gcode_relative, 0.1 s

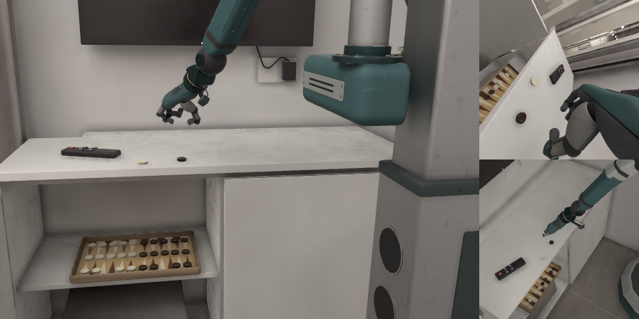R 657 379 836, 47 -20 -86, 38 93 0, 24, tips 16 19 106, 16 74 107, 6 44 74. Camera -657 448 1091, 95 -17 -26, -17 -98 1

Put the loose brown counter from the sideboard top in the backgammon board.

G91 G1 X0.2 Y0.3 Z-10.5 A0.0 B0.0 C0.0 S24.4
